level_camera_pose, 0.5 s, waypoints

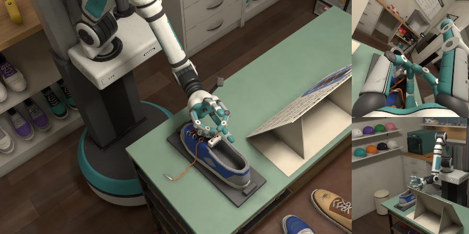R 44 952 614, 37 5 -93, -91 23 -35, 3, tips 0 -9 133, 93 -30 143, 7 7 133, -6 7 133, -94 -31 143. Base. Camera 1114, -7 81 58, 100 8 0
R511738404537505407409523465003t500500500i500500500m500500500r500500500l500500500 B500500500

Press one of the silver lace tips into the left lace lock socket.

R510738402536506407409523466000t500503498i504499498m496498498r503496497l497499497
